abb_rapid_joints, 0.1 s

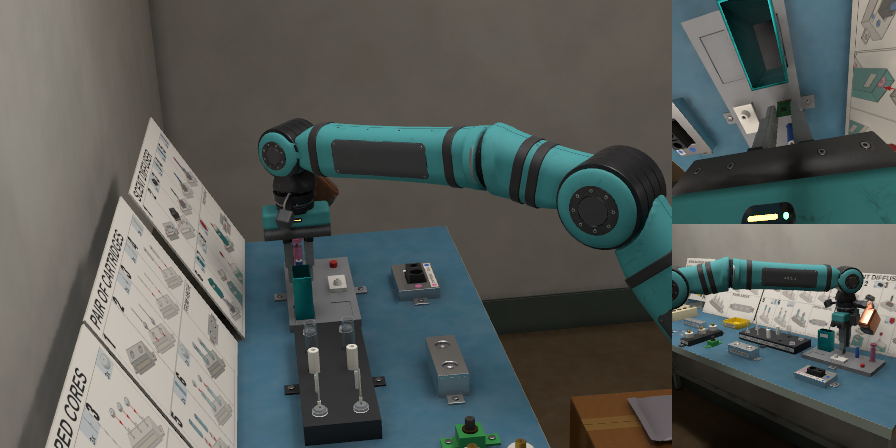R joints 28 34 61 0 85 50, 879 -438 50, 0 0 -100, 98 21 0, 19. Camera 541 1270 818, 15 -92 -37, -99 -13 -6
MoveAbsJ [28.1,34.5,60.7,-0.2,84.5,49.8], vmax, fine, tool0;
g_MoveTo 19.2;

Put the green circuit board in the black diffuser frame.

MoveAbsJ [28.1,34.5,59.6,-0.2,85.6,49.8], vmax, fine, tool0;
g_MoveTo 16.4;
